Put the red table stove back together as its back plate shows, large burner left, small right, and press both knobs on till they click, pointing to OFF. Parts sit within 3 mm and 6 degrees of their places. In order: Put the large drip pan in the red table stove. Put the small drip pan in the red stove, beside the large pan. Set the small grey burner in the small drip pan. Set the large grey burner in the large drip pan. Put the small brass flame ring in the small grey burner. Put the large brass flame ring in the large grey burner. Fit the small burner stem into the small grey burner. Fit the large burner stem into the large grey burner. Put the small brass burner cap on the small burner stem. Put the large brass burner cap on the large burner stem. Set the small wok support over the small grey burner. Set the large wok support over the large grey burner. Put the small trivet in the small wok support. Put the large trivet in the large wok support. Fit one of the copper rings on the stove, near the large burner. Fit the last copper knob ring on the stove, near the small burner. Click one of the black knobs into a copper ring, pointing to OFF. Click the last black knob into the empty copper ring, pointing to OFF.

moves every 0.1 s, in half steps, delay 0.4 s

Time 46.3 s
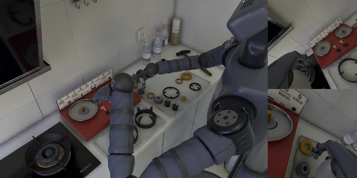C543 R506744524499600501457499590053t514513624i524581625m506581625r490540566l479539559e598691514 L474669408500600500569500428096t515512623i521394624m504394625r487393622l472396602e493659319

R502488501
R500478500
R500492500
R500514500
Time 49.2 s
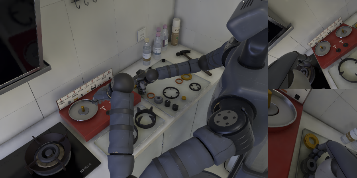C543 R507755524500600500457500590039t515519625i524574625m506572626r490540566l479539559e598693512 L474669408500600500569500428096t515512623i521394624m504394625r487393622l472396602e493659319

R498470499r500500497l501501498
R490446497500498500500t500514497l500500498
R478426493500494500500t501515497r500500497l500500498
R457418490500490500500t501516497i499492499m500492498l500500498
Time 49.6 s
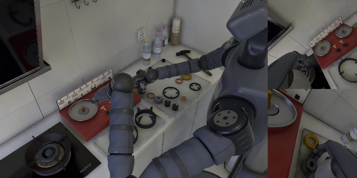C543 R507754524500600500457500590036t516521624i523574625m506572625r490540563l479539557e598693512 L474669408500600500569500428096t515512623i521394624m504394625r487393622l472396602e493659319

R436422485500488500500t501518496i499491498m500491497r500501497l500501498
R418436479500484500500t501520495i499490498m500490497l500501498e428480496
R410448477500482500500r500501498l500501498
R405456477500480500500r500501498
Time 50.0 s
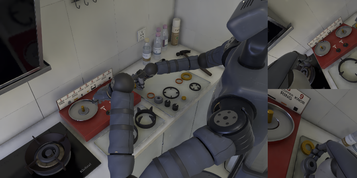C543 R504742524500600500455500589036t515521624i524573625m506571625r490540560l479540554e597691514 L474669408500600500569500428096t515512623i521394624m504394625r487393622l472396602e493659319

R404464475500480500500t502520495l500501499
R405474477500480500500
R414488478499482502500r499502499
R444512485500488503500
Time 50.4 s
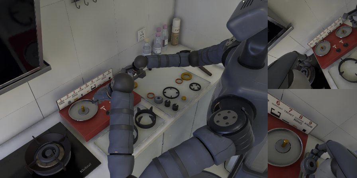C543 R486729519500600500444500583036t515521624i524573625m506571625r490541557l478541552e583687513 L474669408500600500569500428096t515512623i521394624m504394625r487393622l472396602e493659319

R475530494
R496526499
hold
hold
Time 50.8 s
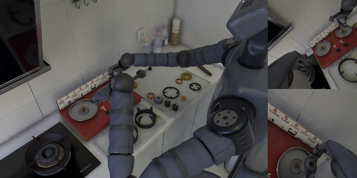C543 R467725514500600499433501575036t515521624i524573625m506571625r490542556l478542551e565683506 L474669408500600500569500428096t515512623i521394624m504394625r487393622l472396602e493659319

hold
hold
R502502501499500502500
R503504502498500503500
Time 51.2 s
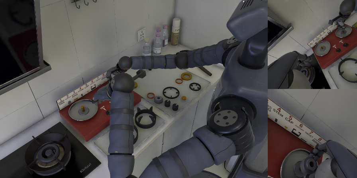C543 R465729514499600500433500574036t515521624i524573625m506571625r490543556l478542551e563683504 L474669408499600500569500428096t515512623i521394624m504394625r487393622l472396602e493659319

R502508501
R500508500
R501510498
R500510500
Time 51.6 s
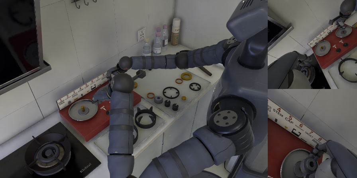C543 R465729514499600499433500574036t515521624i524573625m506571625r490543556l478542551e564684504 L474669408500600500569500428096t515512623i521394624m504394625r487393622l472396602e493659319

R500510500
R500510500
R501510498
R501510498
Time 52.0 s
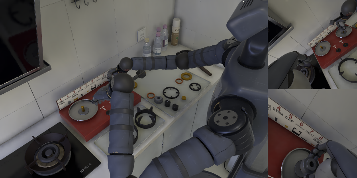C543 R466731514498600499433499574036t515521624i524573625m506571625r490543556l478542551e564684504 L474669408500600500569500428096t515512623i521394624m504394625r487393622l472396602e493659319

R500510500
R500510500
R500510500
R502510501
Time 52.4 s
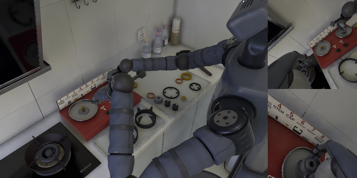C543 R466733514498600499433499574036t515521624i524573625m506571625r490543556l478542551e564685503 L474669408500600500569500428096t515512623i521394624m504394625r487393622l472396602e493659319

R502508501
R500508500
R500510500
R500510500
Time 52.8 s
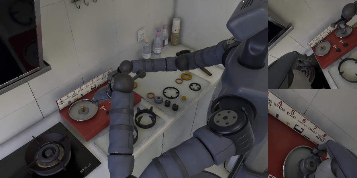C543 R465736514498600499433499574036t515521624i524573625m506571625r490543556l478542551e564686502 L474669408500600500569500428096t515512623i521394624m504394625r487393622l472396602e493659319

R501510498
R501508498
R500506500
hold
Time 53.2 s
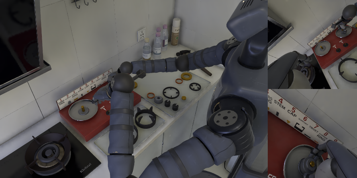C543 R466738514498600499433499574036t515521624i524573625m506571625r490543556l478542551e564686502 L474669408500600500569500428096t515512623i521394624m504394625r487393622l472396602e493659319

hold
hold
Rt501510498i499495499m500495499
Rt500499500i500499500m500499500
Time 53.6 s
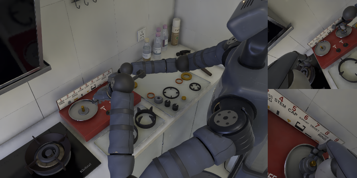C543 R466739514498600499433499574036t515521624i524573625m506571625r490543556l478542551e564687501 L474669408500600500569501428096t515512623i521394624m504394625r487393622l472396602e493659319

Rt500499500i500502500m500502500
Rt500498500i500503500m500503500
Rt500497500i500504500m500504500
Rt500494500i500506500m500507500r500499502l500499501
Ri500504500r501497503l500500503
Ri500503500r500499505l500499503
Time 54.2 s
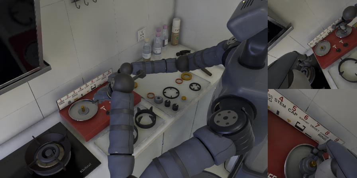C543 R466739514498600499433499574039t515519624i524574625m506572625r490543556l478542551e564687501 L474669408500600500569500428096t515512623i521394624m504394625r487393622l472396602e493659319

Rt500499500m500502500r500499503l501498506
Rr500501505
R500498500r500499505l500500503
Rr500499505l500500502
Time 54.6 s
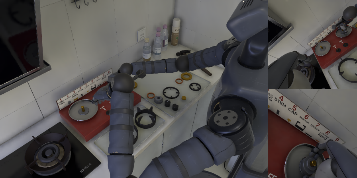C543 R466740514498600499433499574051t515514624i524580625m506579625r490541558l478541553e564687501 L474669408500600500569500428096t515512623i521394624m504394625r487393622l472396602e493659319

hold
R500498500
R500492500e500492507
R500482500l501500501
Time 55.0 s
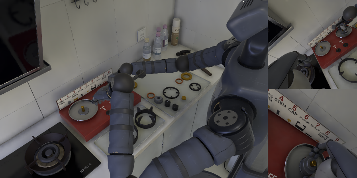C543 R466740514498600499433499574052t515513624i524580625m506580625r490541564l478540558e564687501 L474669408500600500569500428096t515512623i521394624m504394625r487393622l472396602e493659319

R500470500
R501456498
R500450500
R502456501
R500472500
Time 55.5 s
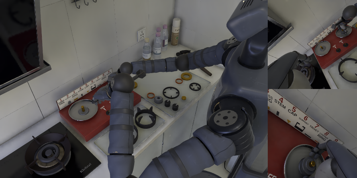C543 R465738514498600499433499574052t515513624i524580625m506580625r490540566l478539559e564686502 L474669408500600500569500428096t515512623i521394624m504394625r487393622l472396602e493659319

R500488500
hold
R500500500
hold
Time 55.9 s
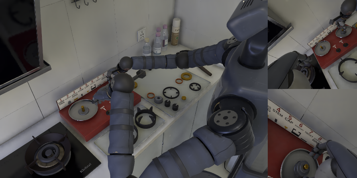C543 R466728514498600499433499574052t515513624i524580625m506580625r490540566l479539560e564683505 L474669408500600500569500428096t515512623i521394624m504394625r487393622l472396602e493659319

B500500504
B500500517
B500500535
R498498496 L499500494 B500500552
R498498493 B500500562
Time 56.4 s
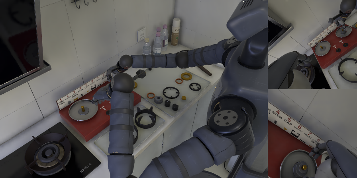C543 R465727514498600499433499574052t515513624i524580625m506580625r490540566l479539560e564683505 L474669408500600500569500428096t515512623i521394624m504394625r487393622l472396602e493659319

R498498493500498500500 B500500565
B500500561
R502500501500500500500 B500500552
R502500504 B500500538
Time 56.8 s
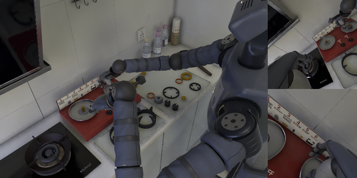C543 R453727498498600498425500566052t515513624i524580625m506580625r490540566l479539560e554683501 L474669393499600500577500436096t515512623i521394624m504394625r487393622l472396602e500659309

B500500520
R501500506
L499500504
hold
